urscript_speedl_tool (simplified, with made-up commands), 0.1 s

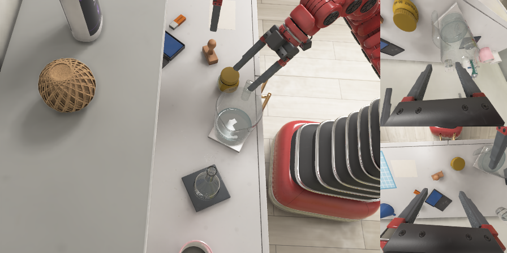R 105 725 661, 0 100 0, -16 0 -99, 80. L 179 765 494, -62 69 -37, 46 -6 -89, 60. Camera 962, 5 91 42, 100 -5 0

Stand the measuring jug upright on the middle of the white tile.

halt
